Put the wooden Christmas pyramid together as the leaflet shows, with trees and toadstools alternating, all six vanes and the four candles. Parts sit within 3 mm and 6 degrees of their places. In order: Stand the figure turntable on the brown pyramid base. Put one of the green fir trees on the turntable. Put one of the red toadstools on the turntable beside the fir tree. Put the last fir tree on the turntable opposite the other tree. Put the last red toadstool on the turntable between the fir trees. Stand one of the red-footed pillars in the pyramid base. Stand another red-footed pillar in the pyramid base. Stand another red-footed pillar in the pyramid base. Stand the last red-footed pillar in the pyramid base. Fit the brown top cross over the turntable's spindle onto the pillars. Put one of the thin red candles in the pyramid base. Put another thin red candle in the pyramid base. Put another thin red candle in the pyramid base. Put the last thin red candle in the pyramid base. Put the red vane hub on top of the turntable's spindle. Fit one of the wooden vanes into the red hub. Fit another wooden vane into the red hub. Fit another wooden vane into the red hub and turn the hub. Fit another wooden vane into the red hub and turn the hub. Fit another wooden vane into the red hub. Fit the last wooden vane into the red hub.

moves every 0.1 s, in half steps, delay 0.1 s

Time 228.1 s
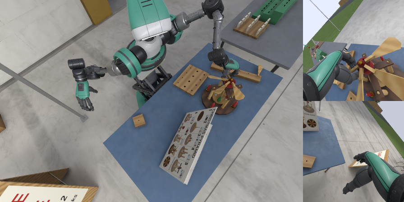C561 R393668346500600500493500400096t515488623i521606624m504606625r487607622l472604602e369686414 L596684380508600500401508488021t515471624i524434625m507436626r490459561l478461555e577625462

Lr500500502l500500503
Ll500500502
Lt500502501i499498501m499498500r500500502
L501488503t500503501i499497501m499497500r500500502l501500501
L502472505500502500500t500502500r500500502
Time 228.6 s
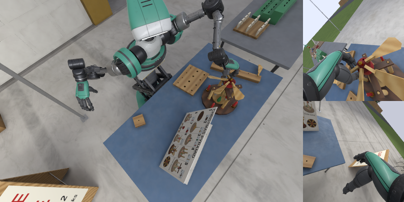C561 R393668346500600500493500400096t515488623i521606624m504606625r487607622l472604602e369686414 L596684380508600500401508488022t515471624i524433625m507435626r490459564l478461559e577625462

L514464526499508502500i500500499
L529470557499516502500i501502500
L539490588498524504500i501502500e523512616
L538508603498532504500e525534637
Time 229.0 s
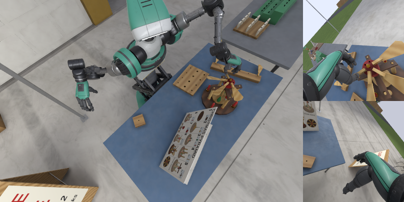C561 R393668346500600501493501400096t515488623i521606624m504606625r487607622l472604602e369686414 L599679385507600499400507493026t515473624i523432625m506433626r490459566l479461559e578625470

L532526607499536506500e526568644
L527536605500538504500
L519546601500538504500
L513548601498538504500e482608630
